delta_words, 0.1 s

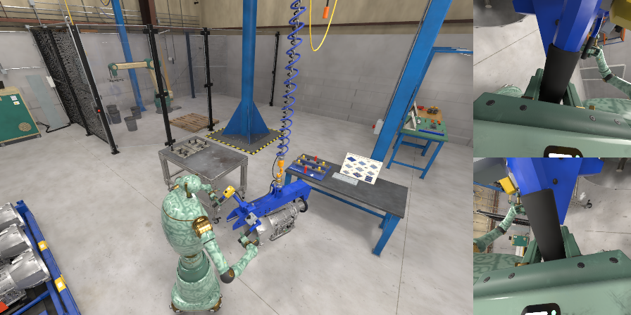R 56 1402 1131, -32 27 91, 57 82 -4, 33. L -157 1403 1489, 62 40 -67, -15 -78 -60, 33. Base. Camera 1616, 0 50 86, 100 0 0

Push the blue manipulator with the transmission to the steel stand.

R down 5 near 5 tipaway 0 close 33 L right 5 down 2 tipaway 0 close 33 B502497501
